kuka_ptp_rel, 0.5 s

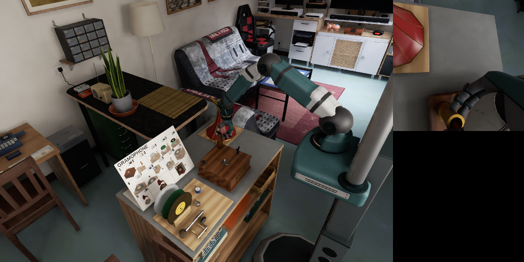R joints 8 58 88 35 129, 630 -66 194, 45 40 -80, -59 -54 -60, 30, tips 14 23 124, 24 65 125, 5 69 126. Torso joints 925. Base. Camera -8 891 1107, 52 -60 -60, -79 -61 -7

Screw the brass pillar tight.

PTP_REL {A1 -2.33, A2 -0.27, A3 0.64, A4 -0.27, A5 35.33}
GRIP(31.9)
SET_thumb({thumb_x -2.3, thumb_y -22.5, thumb_z 5.1})
SET_index({index_x 1.6, index_y 10.4, index_z 2.4})
SET_middle({middle_x -0.1, middle_y 15.0, middle_z 4.6})
